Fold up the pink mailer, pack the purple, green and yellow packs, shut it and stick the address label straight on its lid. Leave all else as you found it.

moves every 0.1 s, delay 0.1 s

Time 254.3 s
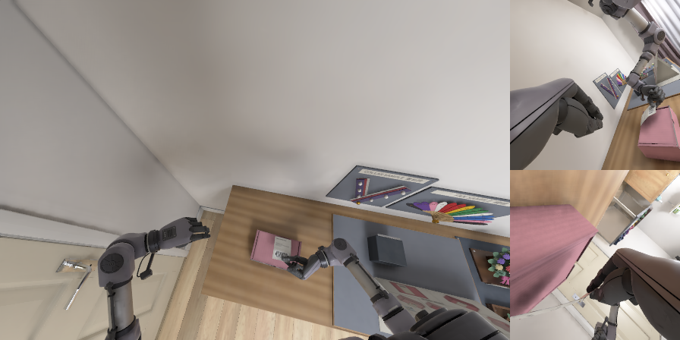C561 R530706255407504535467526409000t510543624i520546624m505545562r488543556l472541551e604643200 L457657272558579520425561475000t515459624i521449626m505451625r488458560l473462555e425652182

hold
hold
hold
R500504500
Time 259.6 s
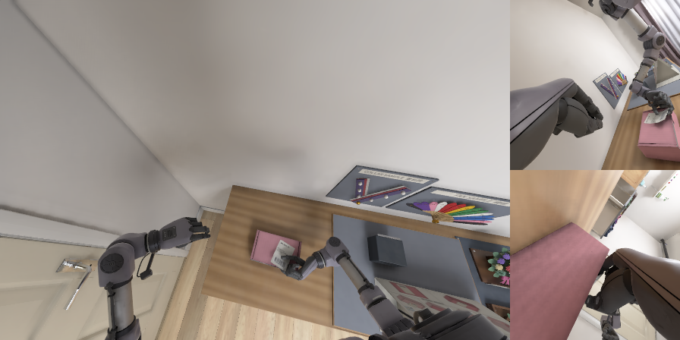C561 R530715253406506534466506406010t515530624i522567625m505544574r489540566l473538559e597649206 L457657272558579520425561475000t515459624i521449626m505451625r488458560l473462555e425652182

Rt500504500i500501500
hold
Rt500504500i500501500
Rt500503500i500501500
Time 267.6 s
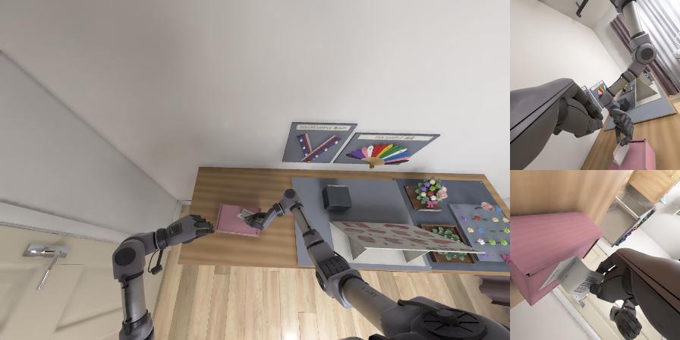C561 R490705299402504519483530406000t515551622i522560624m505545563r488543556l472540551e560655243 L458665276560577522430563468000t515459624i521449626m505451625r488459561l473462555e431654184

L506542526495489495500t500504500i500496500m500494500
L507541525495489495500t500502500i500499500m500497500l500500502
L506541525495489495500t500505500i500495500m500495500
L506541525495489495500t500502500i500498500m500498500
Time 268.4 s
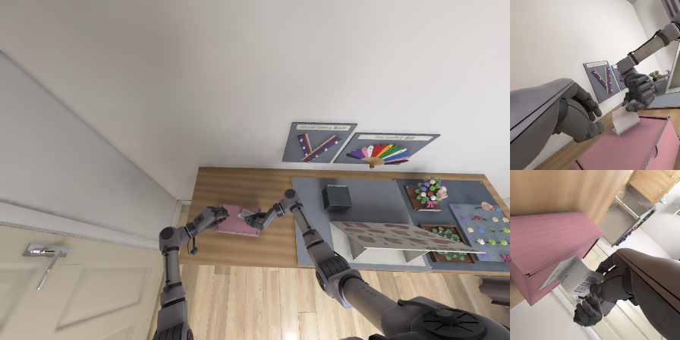C561 R490705299402504519483530406000t515551622i522560624m505545563r488543556l472540551e560655243 L464701298565570530455567441010t515465624i522440625m505441625r489460566l473462560e446656201

L510531505500499500500
L503517501
L499512499
L499511500
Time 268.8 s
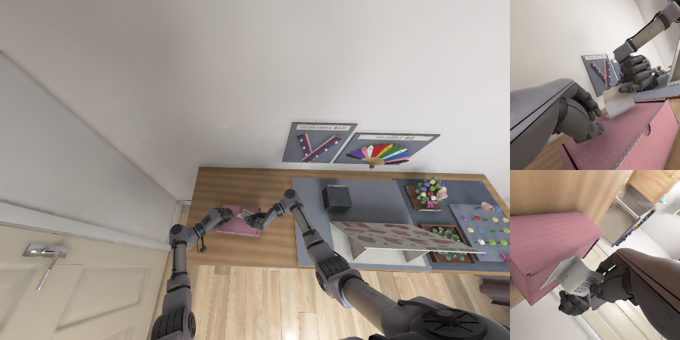C561 R490705299402504519483530406000t515551622i522560624m505545563r488543556l472540551e560655243 L468715301565569532457567440012t515466624i522440625m505440625r489460566l473462560e446654211

L499511500
R500499501 L499510500
R502497504t502508497 L501507500t499504501
R505495508 L502504500t498508502
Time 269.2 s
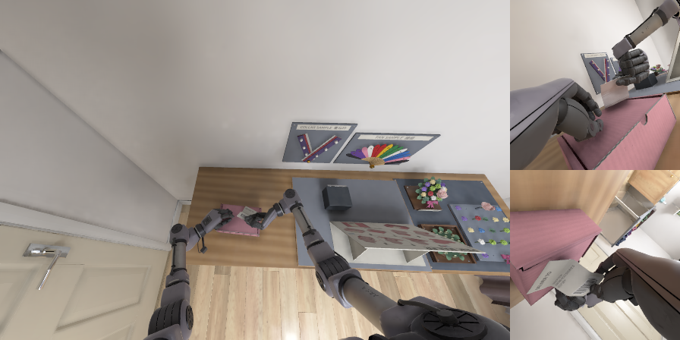C561 R490704299402503519483530406000t515551622i522560624m505545563r488543556l472540551e560655243 L467719301565569532457567440004t517459622i522440625m505440625r489460566l473462560e444652215

R505493509 Lt497511503
R504492508i499491497 Lt497512503
R504491507 Lt496514504
R504491507 Lt496515504
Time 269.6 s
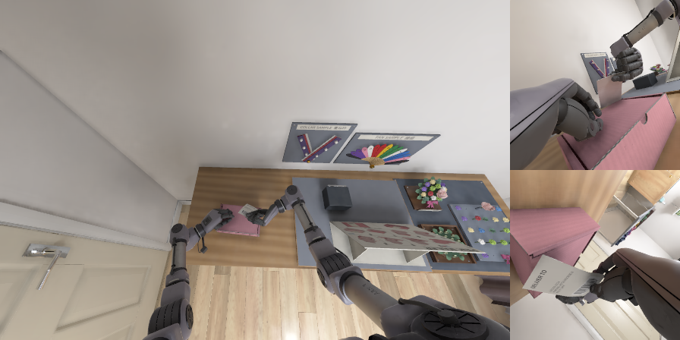C561 R491702302402504519483530406000t515551622i522560624m505545563r488543556l472540551e561655245 L468719302564570532457567440004t517459622i522440625m505440625r489460566l473462560e444652215

R504490507 Lt495517504
R504490506 Lt495518504
R503490505 Lt494519504
R502489505 Lt494520504
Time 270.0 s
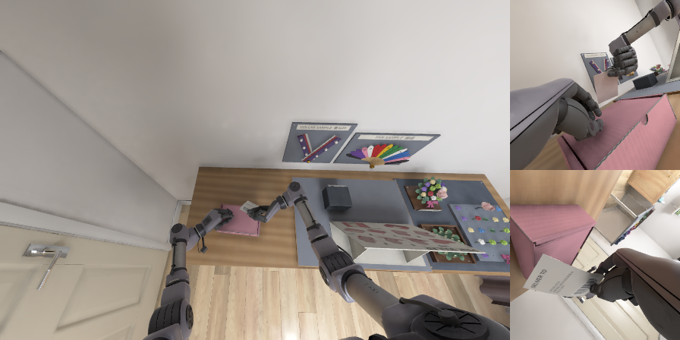C561 R493697305402504519483530406000t515551622i522559624m505545563r488543556l472540551e563654247 L468719302565569532457567440005t517460623i522440625m505440625r489460566l473462560e444652215

R502489504 Lt494522504
R502489501 Lt493523503
R501488499 Lt493523503
R500489499 Lt493524503
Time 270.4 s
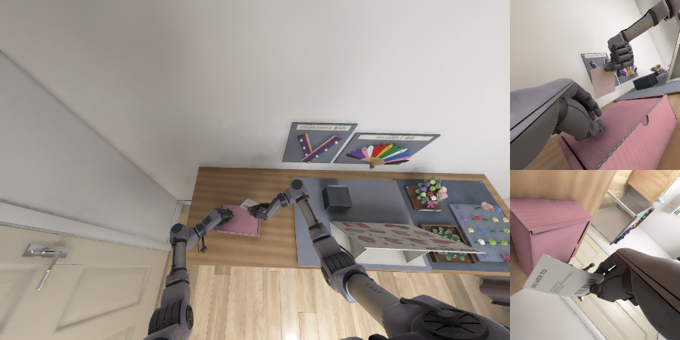C561 R494693307402504519483530406000t515551622i522559624m505545563r488543556l472540551e564654247 L468718302565569532457568440006t517461623i522440625m505440625r489460566l473462560e444652215

R499493499 Lt492525503
Lt492526503
Lt492527503
Lt492527503
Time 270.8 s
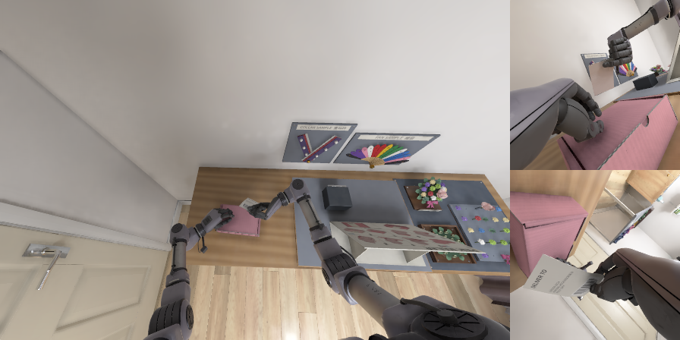C561 R493690306402504519483530406000t515551622i522559624m505545563r488543556l472540551e565655245 L468718302565569532457568440008t517462623i522440625m505440625r489460566l473462560e445652215

Lt491528503
Lt491529503
R501500500
R501500501t503509496
Lt490529502
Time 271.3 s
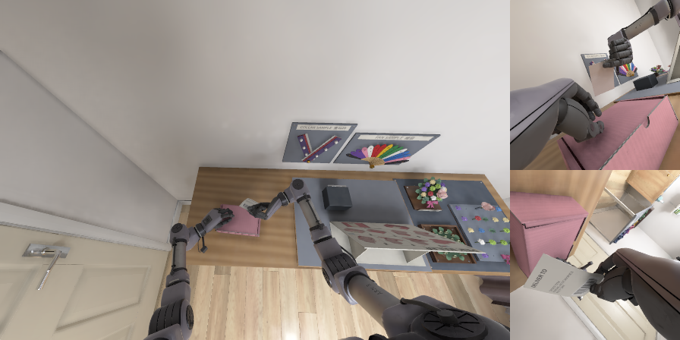C561 R493690306402504519483530406000t515551622i522559624m505545563r488543556l472540551e565655245 L468718302565569532457568440009t516464623i522440625m505440625r489460566l473462560e445652215

hold
hold
R497505496502496499500 L500501499
R494509493505492499500 L500495500
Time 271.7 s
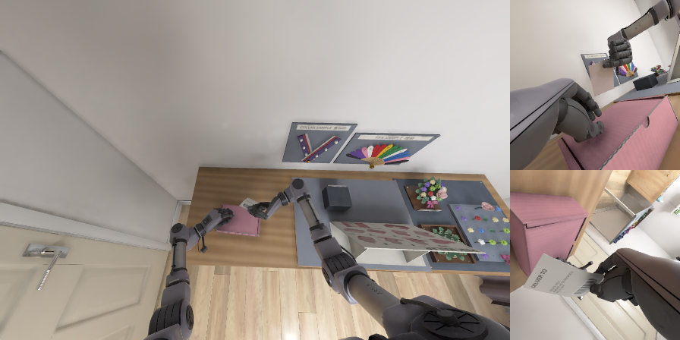C561 R494690307402504519483530406000t515551622i522560624m505545563r488543556l472540551e565654246 L468718302565569532457568440009t516464623i522440625m505440625r489460566l473462560e445652215

R492511492505490498500 L498491500t491527502
R492511492505490498500 L497490501
R492511492506490498500 L494492506t495515500
R493511493506490498500 L492495511t498507500
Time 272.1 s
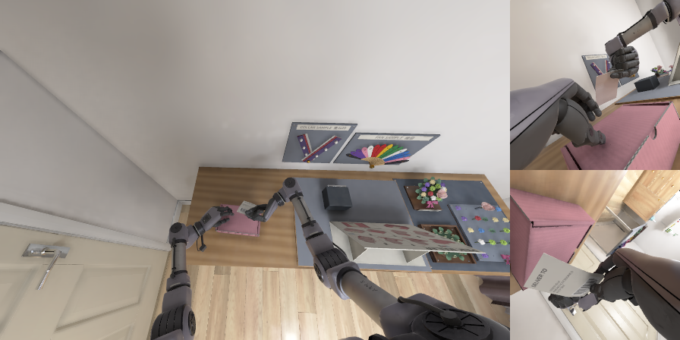C561 R490695303400505504498538407000t515551622i522560624m505545563r488543556l472540551e559654249 L468713303564570532457567440029t509484626i522440625m505440625r489460566l473462560e446653212

R492511493505490498500 L489495515t500500501
R492511493505490498500 L491494514t502494500
R493511492506490498500 L495496509t505484499
R494510492506491498500 Lt506483498
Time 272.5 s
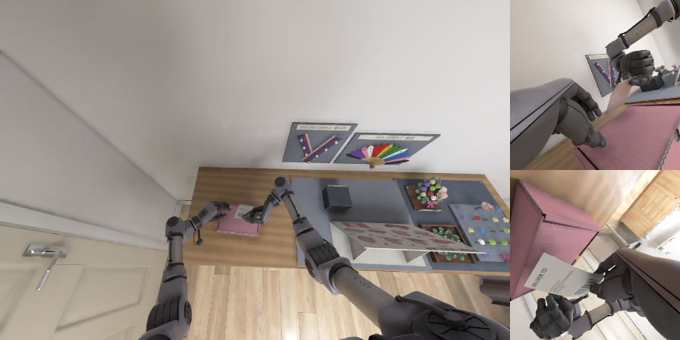C561 R487700299401507490513545412000t515551622i522560624m505545563r488543556l472540551e552652252 L464711309564570532457567440029t509483627i522440625m505440625r489460566l473462560e443651217

R496507495503495498500 L500500500t505486498
R498502499501498499500
hold
hold
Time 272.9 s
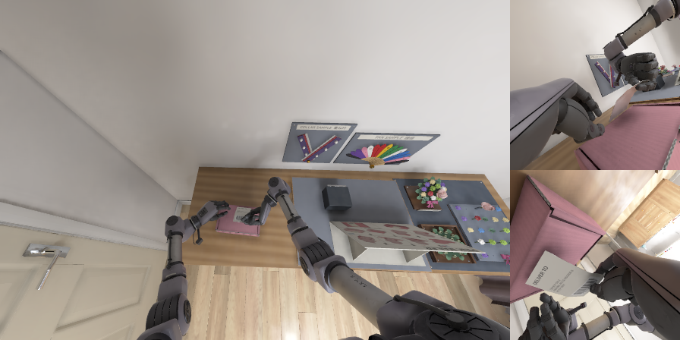C561 R486702297402509483519549415000t515551622i522560624m505545563r488543556l472540551e548651253 L464711309564570532457567440013t515467624i522440625m505440625r489460566l473462560e443651218

hold
hold
hold
hold
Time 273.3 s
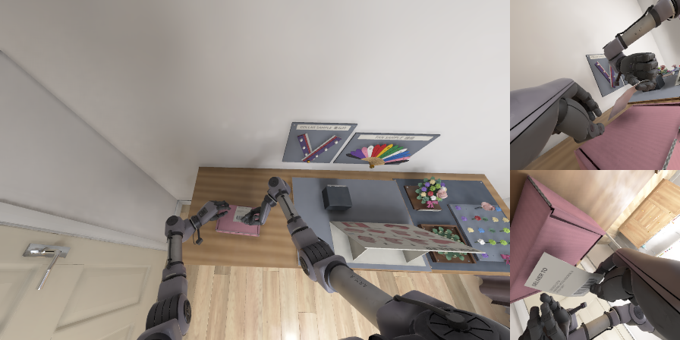C561 R486702297402510483519549415000t515551622i522560624m505545563r488543556l472540551e548651253 L464711309564570532457567440012t515467624i522440625m505440625r489460566l473462560e443651218

hold
R500504500 L500500499
R500507500
R499508499
R499508499
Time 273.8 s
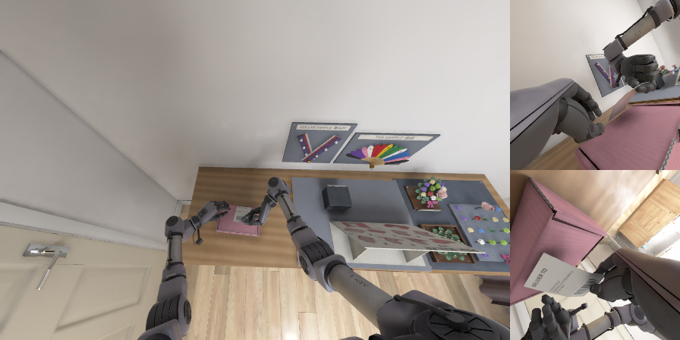C561 R486703297402510483519549415000t515551622i522560624m505545563r488543556l472540551e547650254 L464711309564570532457567439012t515467624i522440625m505440625r489460566l473462560e443651218

R499508498499500500500
R500508496498500500500
R500509494497500500500
R500509494497500500500
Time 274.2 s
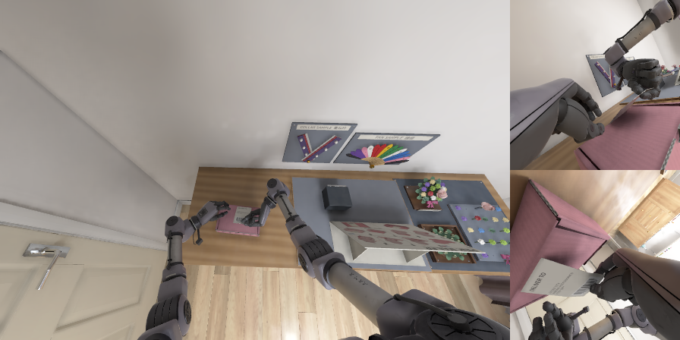C561 R485707296402509483519548414000t515551622i522560624m505545563r488543556l472540551e547650256 L464711309564570532457567440012t515467624i522440625m505440625r489460566l473462560e443651218

R499509496497500500500
R499510496497500500500 L503500501
R499510497496500500500 L514500505
R500509497496500500500 L526499508
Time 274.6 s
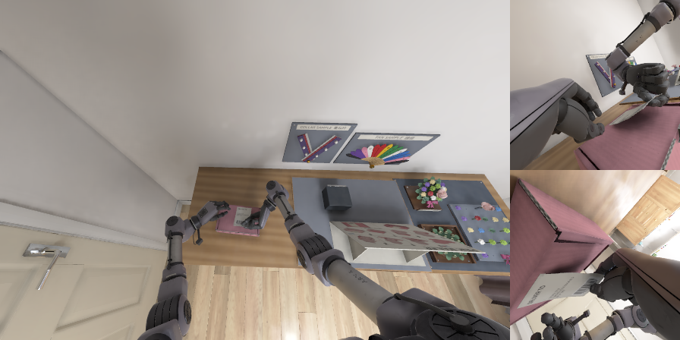C561 R485711294402508483519544412000t515551622i522560624m505545563r488543556l472540551e545648258 L464711309564570532457567440012t515467624i522440625m505440625r489460566l473462560e443651218

R501505499 L532500509
R500502499499500500500 L532502506
R500501500 L531505502
L530506501
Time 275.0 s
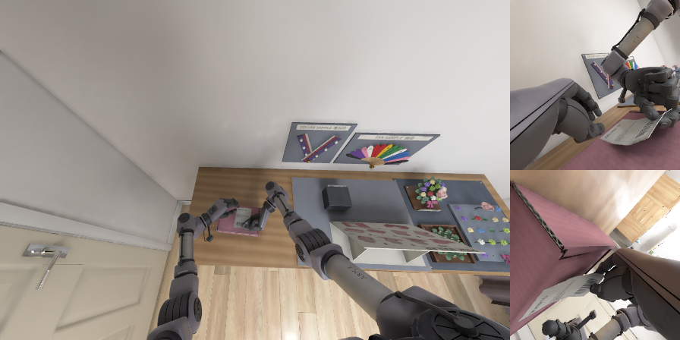C561 R485713293402507482519540410000t515551622i522560624m505545563r488543556l472540551e544646262 L476711312565570532457567440012t515467624i522440625m505440625r489460566l473462560e451651220

L519505500
hold
hold
hold
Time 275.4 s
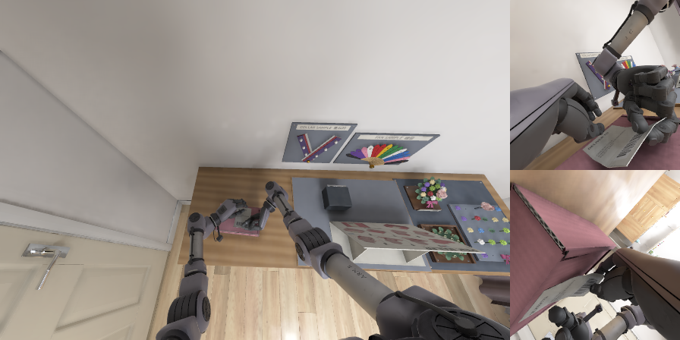C561 R485713293402507482519540410000t515551622i522560624m505545563r488543556l472540551e544646263 L485713312564570532457567440012t515467624i522440625m505440625r489460566l473462560e456651220

L502505498
L503510496
L502511497
L500510499
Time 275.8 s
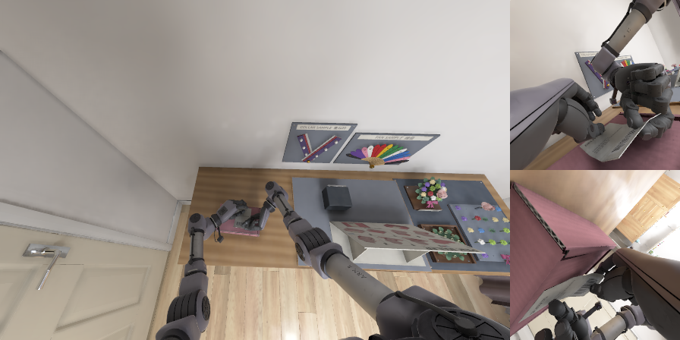C561 R485713293402507482519540410000t515551622i522560624m505545563r488543556l472540551e544646263 L485715311564570532457567439012t515467624i522440625m505440625r489460566l473462560e455650221

L500510500
L500511499t499503501
Lt498507502
Lt496512503
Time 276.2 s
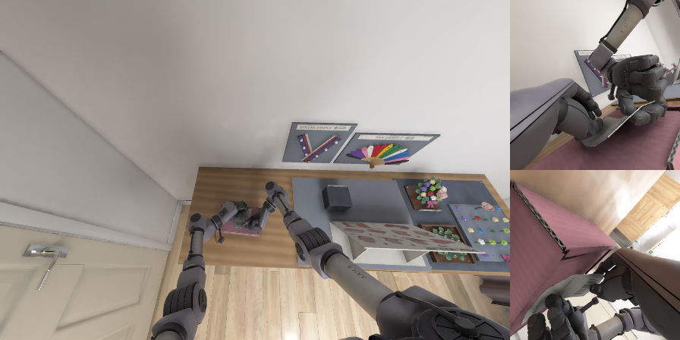C561 R485714293402507482519540410000t515551622i522560624m505545563r488543556l472540551e544646263 L485719311565569532457567440004t517459622i522440625m505440625r489460566l473462560e453648226

Lt495515504
Lt495518504
Lt494520505
L501504498t493522505
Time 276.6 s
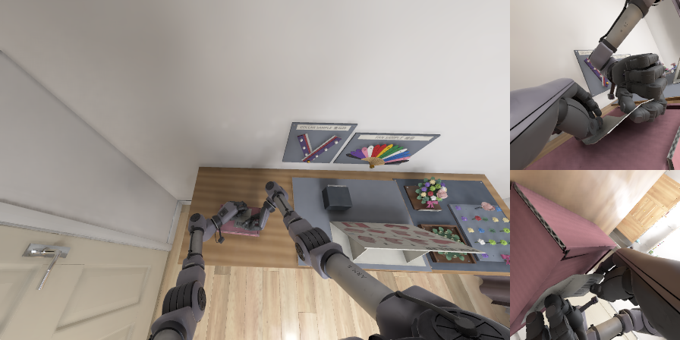C561 R485714293402507482519540410000t515551622i522560624m505545563r488543556l472540551e544646263 L485719312565569532457567440002t518456621i522440625m505440625r489460566l473462560e452648226

Lt493523505
Rt503507498i499493498 Lt492525505
Rt501502499i500498499 Lt492527504
Rt500499500i500501500 Lt491528504
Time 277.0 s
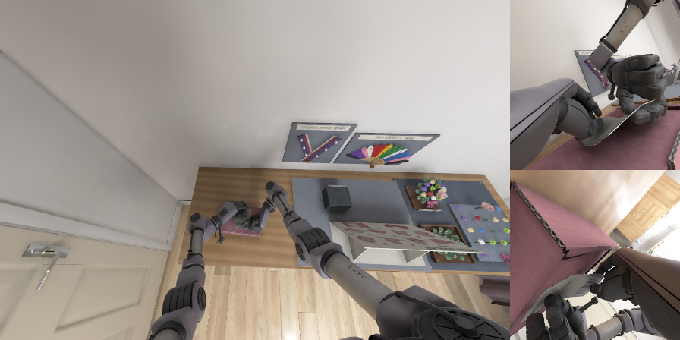C561 R485714293402507482519540410000t515551622i522560624m505545563r488543556l472540551e544646263 L485719312565569532457568440003t518458622i522440625m505440625r489460566l473462560e452648226

Lt491530504
R500500499t500499500i500501500 Lt490531504
Rt500499500i500501500 Lt490532504
Rt500497500i500504500 Lt489533504
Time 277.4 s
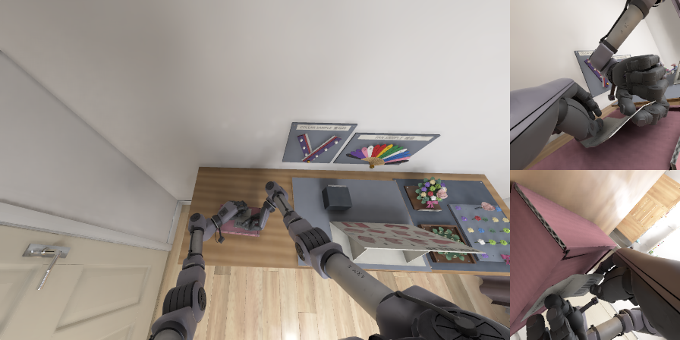C561 R485713293402507482519540410000t515550622i522561624m505545563r488543556l472540551e544646263 L485719312565569532458568440005t518459622i522440625m505440625r489460566l473462560e453648226

Rt500488501i501510501m500499503r500499503l500499502 L500507497t489534503
Rt500479501i501516501m500498507r500498506l501498505 Lt488535503
Rt500479501i502519501m500498507r500498507l501498506 Lt488536503
Rt500486501i502519501m500499507r500499505l500499505
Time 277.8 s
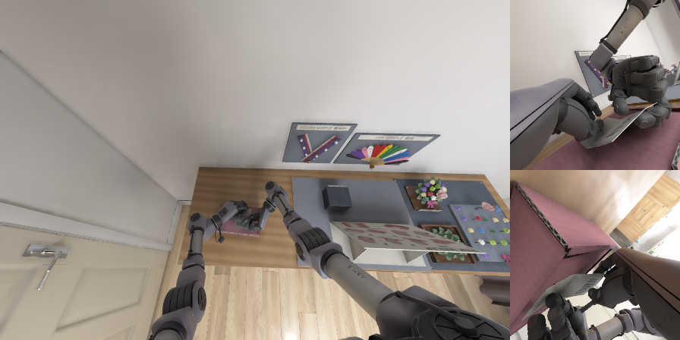C561 R485713293402507483519540410000t515539623i522565624m505544566r488541559l473539553e544646263 L485718312565569532458568440006t518461622i522440625m505440625r489460566l473462560e453648226

Rt500493501i502518501m500500505r500499504l500500504 Lt487536502
Ri501515501 Lt488537502
Rr500500502
Rm500500501 Lt490538502
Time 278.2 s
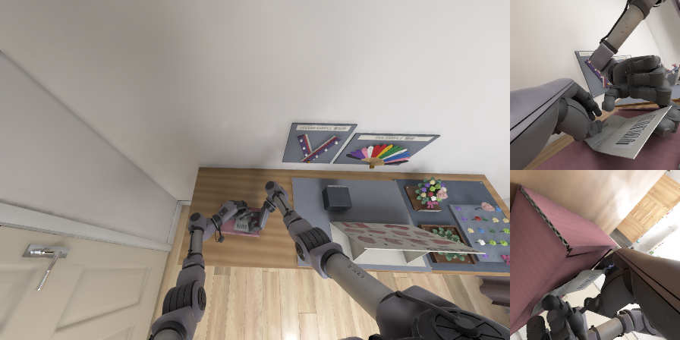C561 R485713294402507482519541411021t515525624i523579625m505543573r489540565l473538559e544646263 L485718313565569532458568440006t514461623i522440625m505440625r489460566l473462560e453648226

Ri500505500 Lt491539501
Ri500503500 Lt492538501
Ri500501500 Lt493538502
Ri500500501
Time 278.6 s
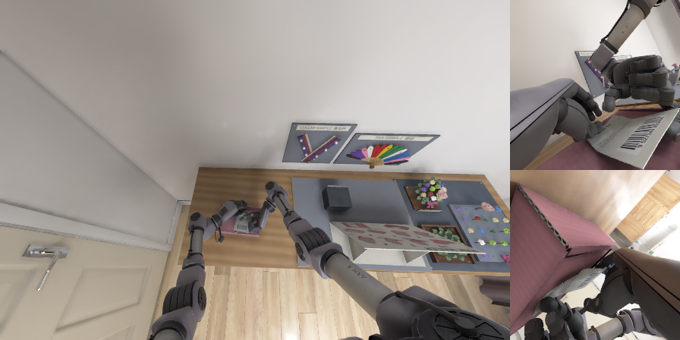C561 R485713293402507482519540411023t515525624i524583625m505543574r489540566l473538559e544646263 L485718313565569532458568440007t513462622i522440625m505440625r489460566l473462560e453648226

Ri500498501 Lt494538502
Ri500496500 Lt494538502
Ri499493499 Lt495538502
Ri499493499
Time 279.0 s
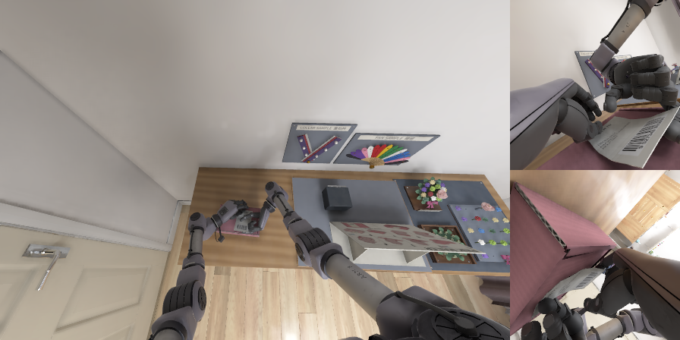C561 R485713293402507482519540410022t515525624i524581626m505543574r489540566l473538559e544646263 L485718313565569533458568440008t514462622i522440625m505440625r489460566l473462560e453648227

Ri499494500 Lt495538503
Lt496538503
Ri500497500
Ri500497500
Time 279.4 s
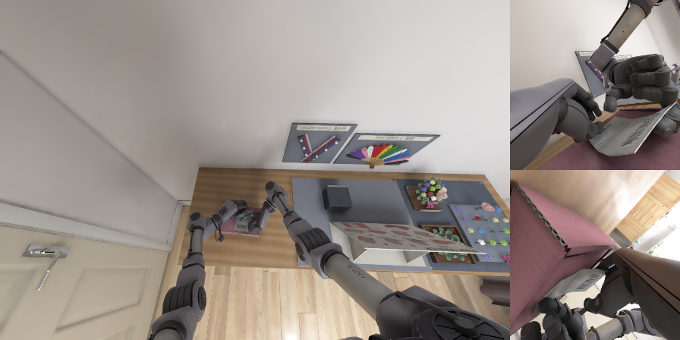C561 R485713293402507482519540410018t515525624i523573626m505543574r489540566l473538559e544646263 L485718313565569533457568440008t515463623i522440625m505440625r489460566l473462560e453648227

Ri500497500
Ri500497500 Lt496538502
hold
hold
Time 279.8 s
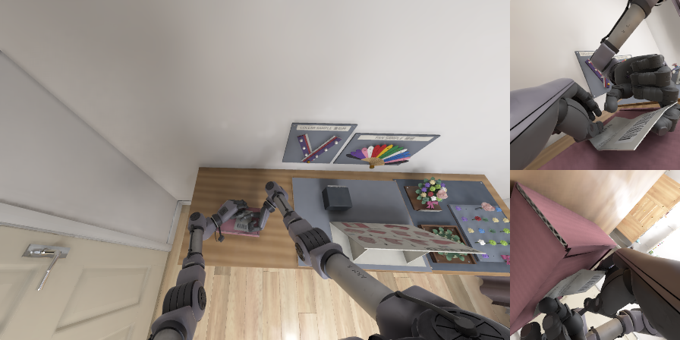C561 R485713293402507482519540410017t515525624i523570626m505543574r489540566l473538559e544646263 L485718313565569533457568441008t515463623i522440625m505440625r489460566l473462560e453648227

hold
hold
Lt496538502
hold
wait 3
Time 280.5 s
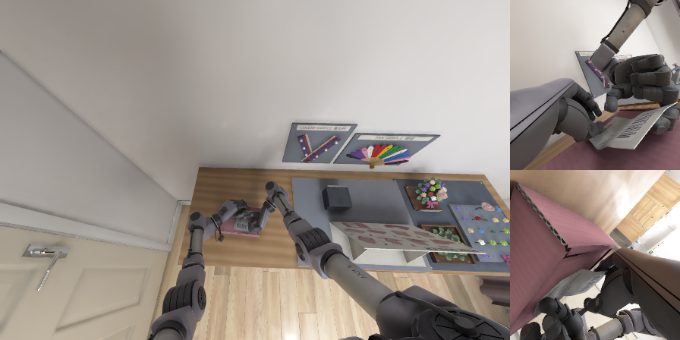C561 R485713293402507482519540410016t515525624i522569626m505543574r489540566l473538559e544646263 L485718313565569533457568441008t515463623i522440625m505440625r489460566l473462560e453648227

R500501500 L500510493
R501500501 L499510495
R501500503 L499509497t496538502
R501501503 L499509497
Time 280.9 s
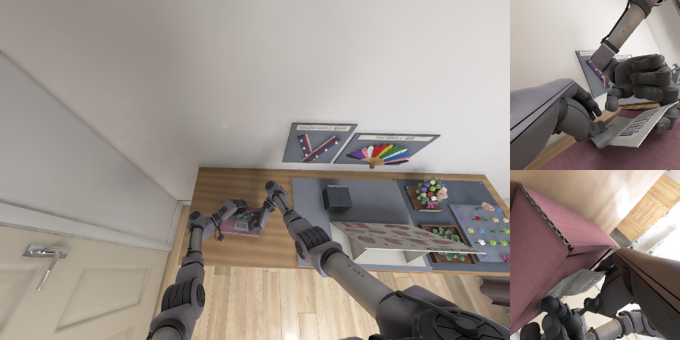C561 R485713294402507482519540410016t515525624i522569626m505543574r489540566l473538559e544645264 L485718314565569532458568440009t518464623i522440625m505440625r489460566l473462560e452647228

R500500504 L499509499t492537501
R500500503 L499508499
Lt489537502
hold
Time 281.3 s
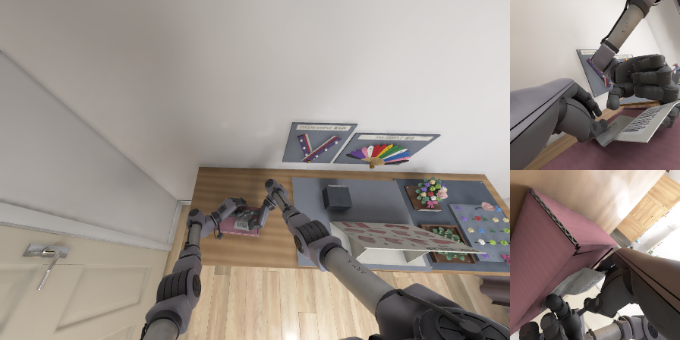C561 R485713296402507482519540410016t515525624i522569626m505543574r489540566l473538559e543642268 L484718316565569531458568440010t523464623i522440625m505440625r489460566l473462560e449643234

Lt486536502
Lt484535502
Lt483535501
Lt481535501
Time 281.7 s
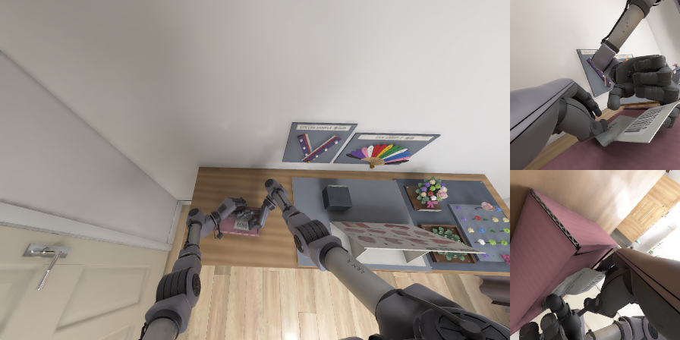C561 R485713296402507482519540410016t515525624i522569626m505543574r489540566l473538559e543642268 L484718316565569531458567439009t524464623i522440625m505440625r489460566l473462560e449643235

R501500500 L501508498501498501500t480535501e493488516
R501500501e499497504 L500507499502495501500t478535501e489480525
R500500503e498494508 L499507500502493501500t477537501e492486516
R500500502e498494507 L499507499501493501500t476536500e498498501
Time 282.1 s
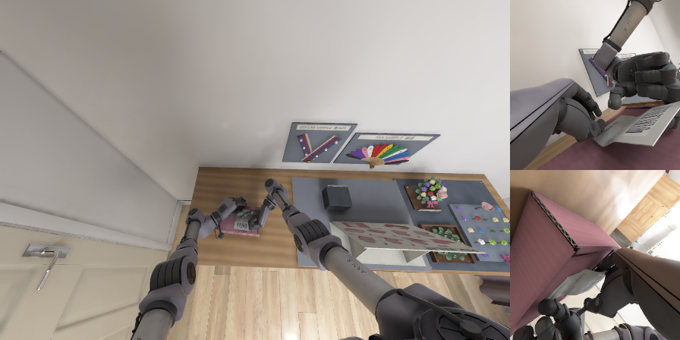C561 R485713296402507482519540410016t515525624i522569626m505543574r489540566l473538559e543642268 L484718317564568535461569439007t518462622i522440625m505440625r489460566l473462560e446637242

R500501500e499496505 L497508499501493501500
R500501501 L496507501501494501500
hold
L497507498500498501500t482537501
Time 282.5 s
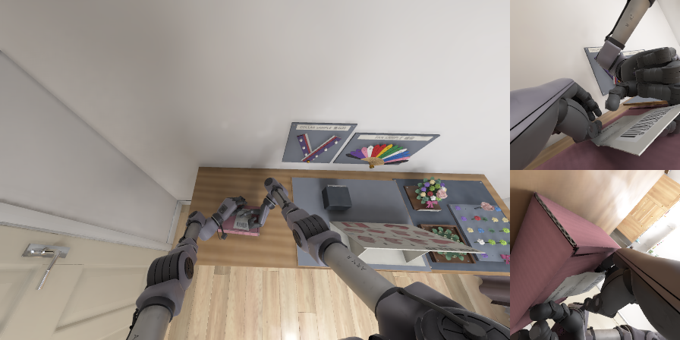C561 R485713297402507482519539410016t515525624i522568626m505543574r489540566l473538559e542640272 L484718318562567541467570436006t514461622i522440625m505440625r489460566l473462560e445634245

Lt483537501
Lt484537501
Lt485537501
Lt486537501
L498507495500501501500
L498506493500503501500t487537501
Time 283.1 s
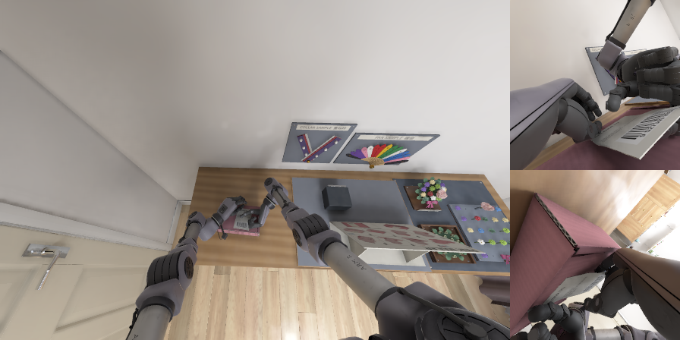C561 R485713297402507482519539410016t515525624i522568626m505543574r489540566l473538559e542639272 L484718319561567542467570436007t513462622i522440625m505440625r489460566l473462560e444634245

Ri500501500 L498506491500504501500t487537502
R500500499 L498506491500504501500t489537502
L498503492499505501500t490535502
Ri500499500 L499500493499506501500
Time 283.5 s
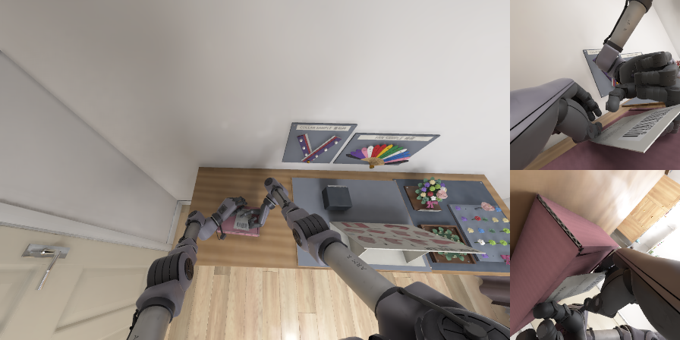C561 R485713297402507482519540410016t515525624i522569626m505543574r489540566l473538559e542639272 L484717318563567539464570439009t513463623i522440625m505440625r489460566l473462560e445635244

L499497493500507501500t492534501
L498497493499507501500t494531500
L498496495499507501500t497527500
L498496496499507501500t500522500
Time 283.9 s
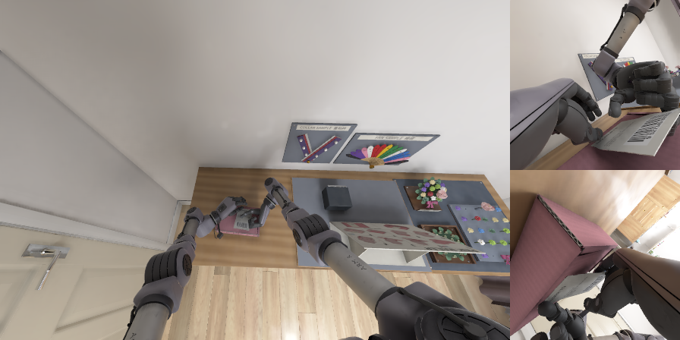C561 R485713297402507482519540410016t515525624i522568626m505543574r489540566l473538559e542639272 L484714317566567533458570442020t508475625i522440625m505440625r489460566l473462560e443632247

L499498496t502515500
Lt503509500
Lt504503501
Lt504498501
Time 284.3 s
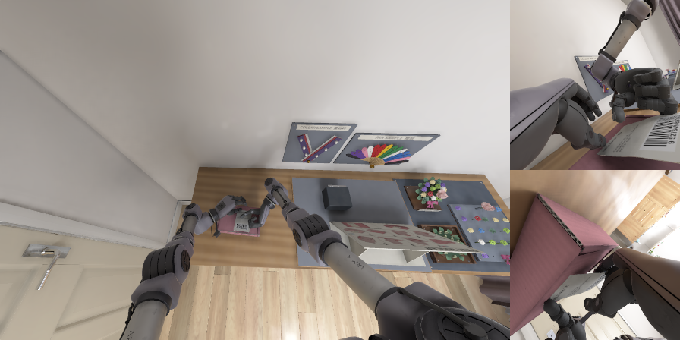C561 R485713297402507482519540410016t515525624i522568626m505543574r489540566l473538559e542639272 L484713316568568529454570445030t509485626i522440625m505440625r489460566l473462560e443630249

Lt505495501
Lt504492500
Lt503490499
Lt501488498
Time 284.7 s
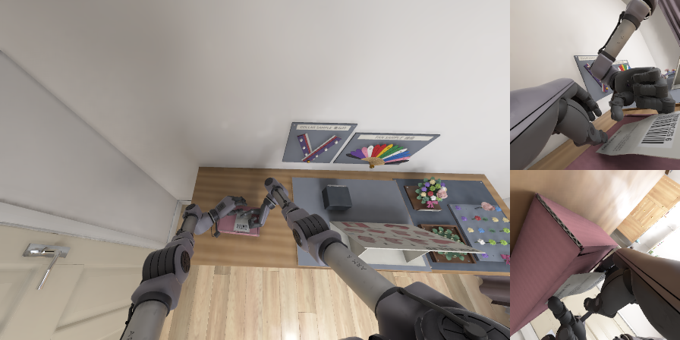C561 R485713297402507482519540410016t515525624i522568626m505543574r489540566l473538559e542639272 L484713315568568529454569444027t514482627i522440625m505440625r489460566l473462560e443630248

Lt500490498
L500498500500502500500
L500495501500503500500
L500494502500504500500
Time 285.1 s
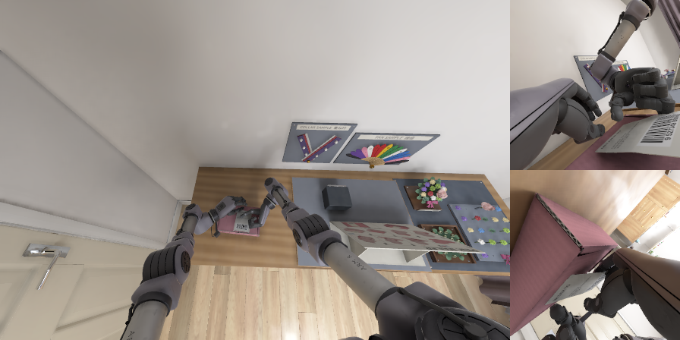C561 R485713297402507482519540410016t515525624i522568626m505543574r489540566l473538559e542639272 L484713315568568528454569445013t515468624i522440625m505440625r489460566l473462560e443630248

L501494502500504500500t500499500
L501494501500504500500
L500494501500504500500
L500496501
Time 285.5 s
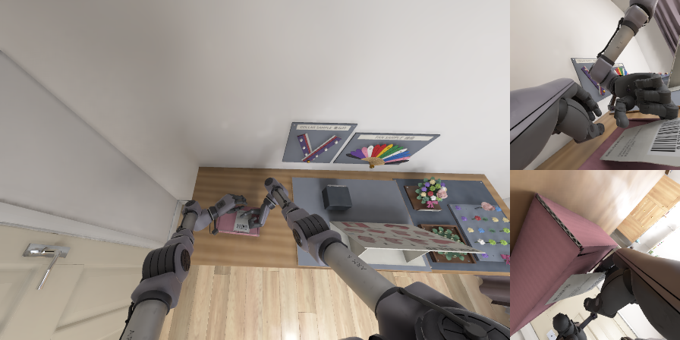C561 R485713297402507482519540410016t515525624i522568626m505543574r489540566l473538559e542639272 L484711316569568525451569447012t515467624i522440625m505440625r489460566l473462560e443629249

hold
hold
hold
hold
R499500499500501500500 B501497502
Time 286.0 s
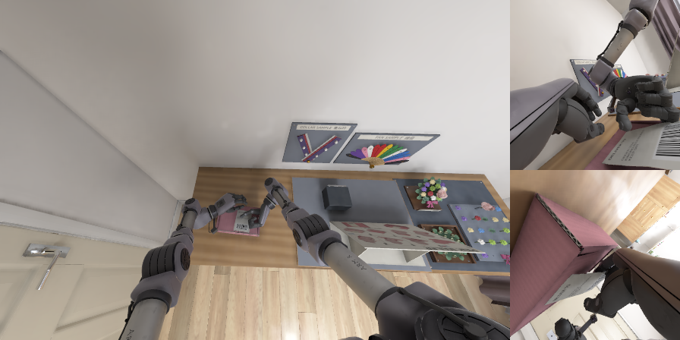C561 R485713297402507482519540410016t515525624i522568626m505543574r489540566l473538559e542639272 L484709316570568523449569449012t515467624i522440625m505440625r489460566l473462560e443629250

R498500497 B502493505
R498500495500501500500 B503490508
R496500495500502500500 B503489509
R495500494500502500500 B503488510
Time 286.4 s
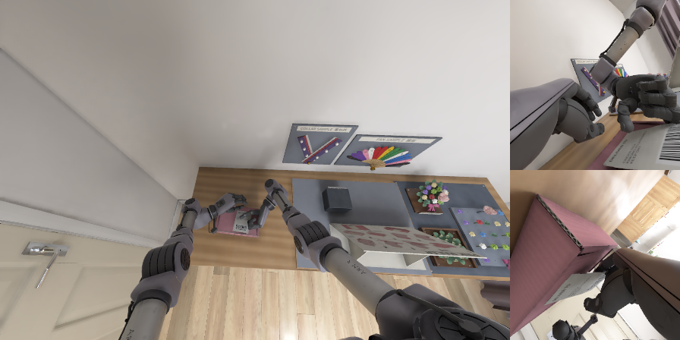C561 R484713296402507484518540410016t515525624i522568626m505543574r489540566l473538559e543643267 L484709316570568523449569449012t515467624i522440625m505440625r489460566l473462560e443629250

R496500495500502500500 B503487510
R497500496500502500500 B503488510
R498500497500502500500 B502490508
R497500497 B502494505
